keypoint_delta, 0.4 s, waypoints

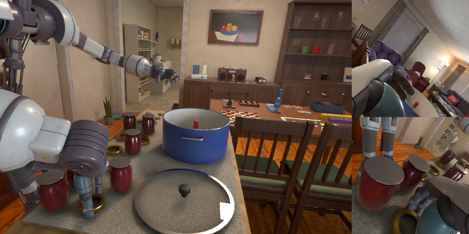R -217 413 479, -1 100 0, -22 0 97, 66, tips 22 14 153, 34 101 155, 9 100 155. L -54 179 1202, -16 25 -95, -96 17 21, 61, tips 21 -17 153, 33 -98 155, 9 -99 155. Base. Camera 442, 1 32 95, 100 -4 0

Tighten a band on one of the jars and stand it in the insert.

R500464500495500514504500486t500507500i500496500m500498500 L501498499494505503502503500t500500500i500500500m500500500 B500500500
